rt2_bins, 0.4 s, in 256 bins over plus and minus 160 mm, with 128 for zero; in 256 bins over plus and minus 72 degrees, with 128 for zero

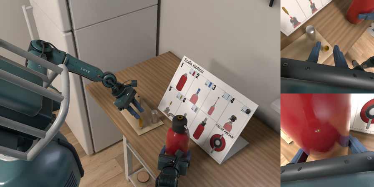R 536 190 64, 47 82 -32, 87 -50 1, 91. L 429 405 104, 54 -38 -75, -59 -81 -1, 34. Base. Camera 210 -507 1075, 18 72 -67, 97 -24 0

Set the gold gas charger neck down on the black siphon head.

0 128 128 128 128 128 128 70 130 126 103 128 128 128 175 128 128 128
